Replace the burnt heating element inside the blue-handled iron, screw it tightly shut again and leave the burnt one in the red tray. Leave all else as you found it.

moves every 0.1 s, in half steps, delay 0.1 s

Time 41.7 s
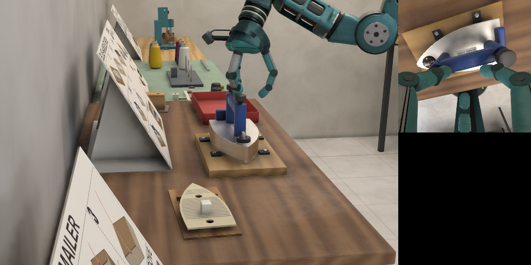C517 R524577574499600500562501578054t500465652i531518652m469518652e596543574

R498502478
R502502482t500498500
R503500488t500502500
R505500489t500505500
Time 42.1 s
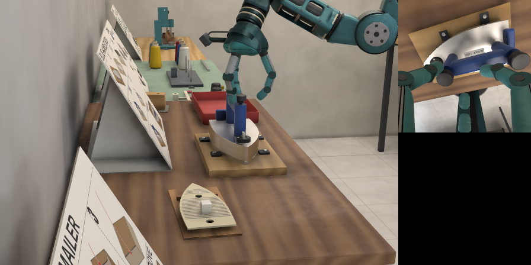C517 R523577570500600500562500579062t500454654i531518652m469518652e595543573

R507500489t500507499
R509500491t500508499
R513500493t500509498
R516500499t500510498
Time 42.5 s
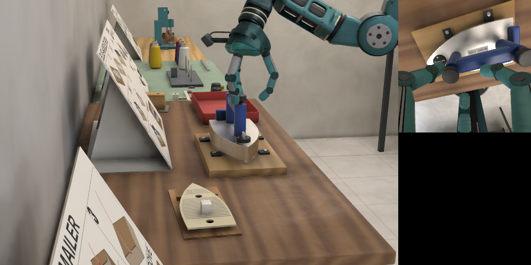C517 R524577568499600500562500579060t500457654i531518652m469518652e596543571

R516500504t500510498
R515500509t500510498
R513500515t500511498
R510500519t500511498
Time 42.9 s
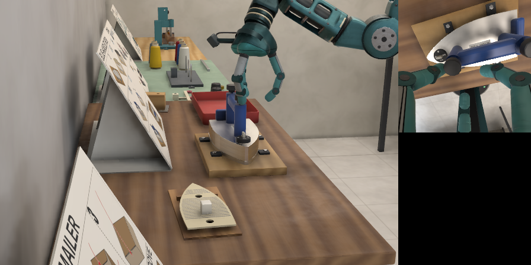C517 R528577567500600500561500579057t500461653i531518652m469518652e598545571

R502500522t500510498
R496498522
R492498521
R489500515t500497501
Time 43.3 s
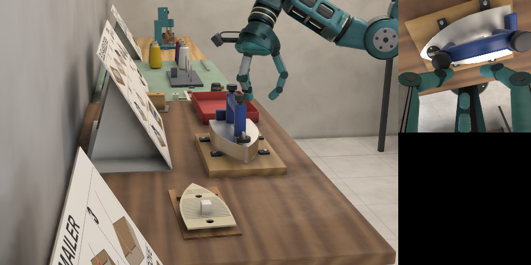C517 R530577571500600500561500579049t500473650i531518652m469518652e600546572

R489500511t500495501
R489500507t500493502
R488500503t500492502
R486502501t500491502
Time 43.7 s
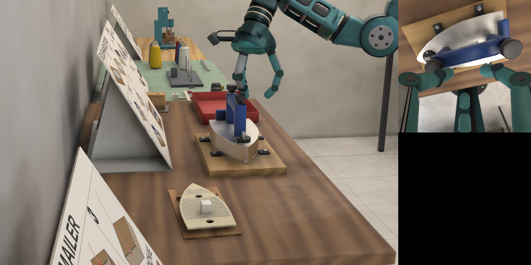C517 R527577573500600500562500579050t500472651i531518652m469518652e598545574

R484502498t500490502
R483502492t500489503
R485502487t500488503
R490502483t500488503
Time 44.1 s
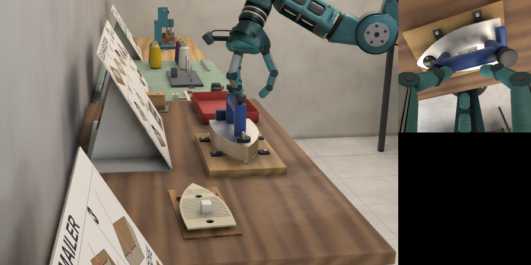C517 R524577574499600500562500578052t500468652i531518652m469518652e596543574

R498502480t500491502
R504502478t500494501
R506502479t500499500
R509502485t500503499
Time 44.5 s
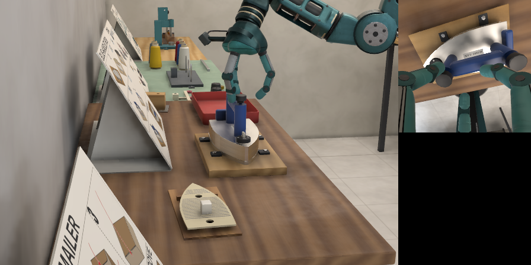C517 R523577570499600500562501578061t500456654i531518652m469518652e595542573

R509502489t500505499
R507502493t500506499
Rt500508499
R502500502t500508499
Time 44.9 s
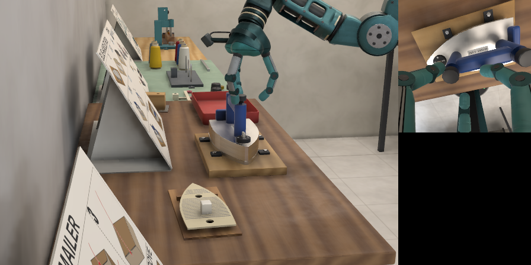C517 R524577568499600500562500579060t500457654i531518652m469518652e596543571

Rt500509498
Rt500510498
R500500504t500510498
R498498500t500511498
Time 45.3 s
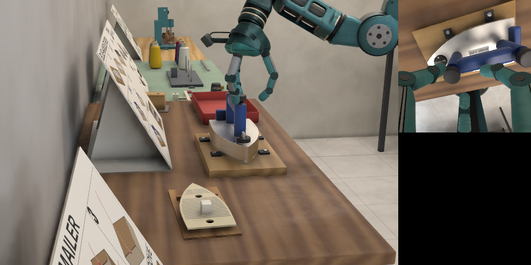C517 R524577567500600500561501579058t500459653i531518652m469518652e596543571

R496494496t500511498
R493488493
R493476493501496506500t500509497
R495466494499490512500t500504498
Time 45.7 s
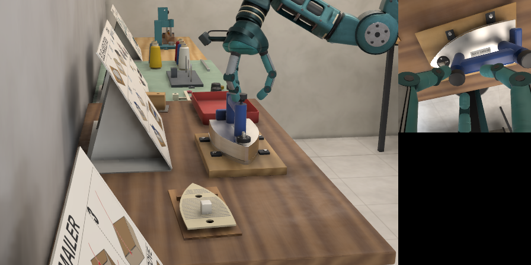C517 R522575566499600500561500579052t500468652i531518652m469518652e595542571

R502464502500476526500t500500499
R509466509502462540500t500494502
R514476517507452550500t500494502
R516490523513444557500
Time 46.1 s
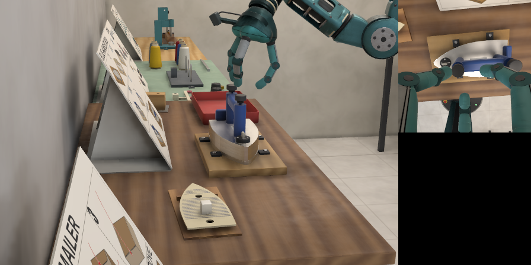C517 R523568567476597499541512591053t500467652i531518652m469518652e599545572

R516506525521440556500
R516518525529440552500t500499500
R514532523534442545500
R512544525540442538500
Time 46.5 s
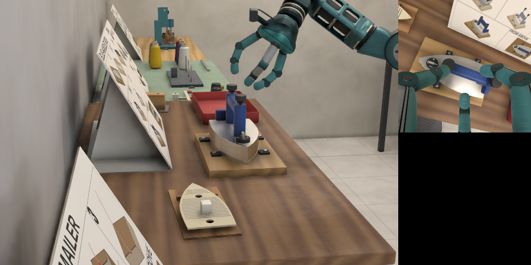C517 R525569572440580495494501600055t500465652i531518652m469518652e613552573

R512552523541448528500
R510552521538456521500
R507542515529468513500
R505530510519480508500
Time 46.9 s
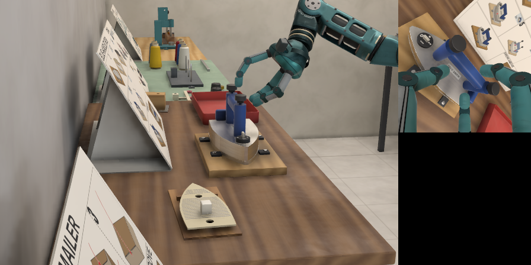C517 R528580577427568492461469587055t500465652i531518652m469518652e621555573

R503518506510490503500
hold
R500500500
hold
Rt500502500i504502500m504498500
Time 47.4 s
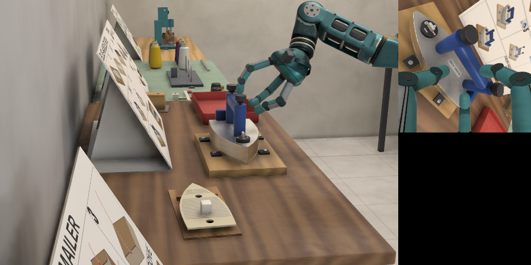C517 R528583578426567491456463582055t500465652i531518652m469518652e622555572

Rt500514503i512507501m509495503
Rt500514503m509495503
Rt500517500i508505500m510494502
Rt500515498m513493499
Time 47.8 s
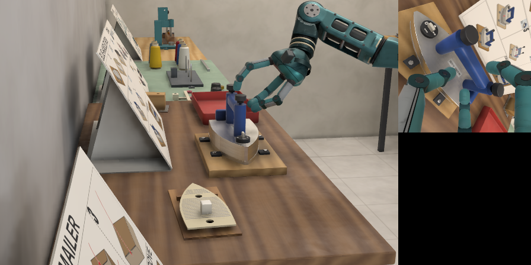C517 R528583578426567491456463582048t500477655i541524653m477514655e622555572

Rt500510498m513492498
hold
Rm505497498
hold
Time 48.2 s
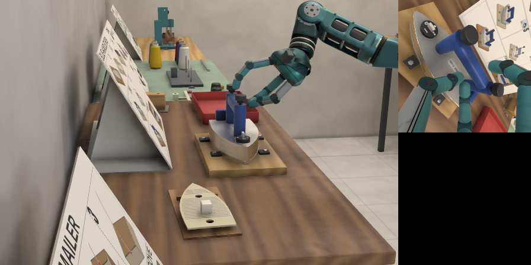C517 R528583578426567491456463582031t500489653i543525653m490506653e622555572

hold
R488512497
R475522494
R471526495
R470528497
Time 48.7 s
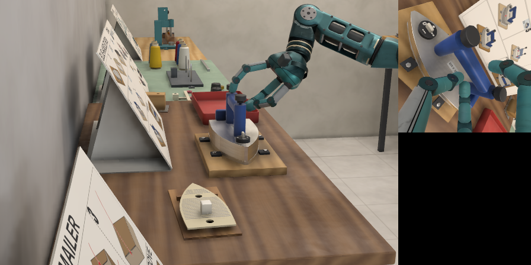C517 R526585577426567491456463582030t500490653i543525652m491505652e620555573

R472526497
R474520496
R476512496
R480506496
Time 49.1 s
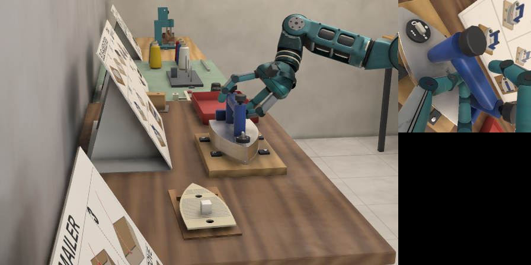C517 R519591576426567491456463582030t500490653i543525652m491505652e616553573

R484498498
R490494499
R496496498
R498498500
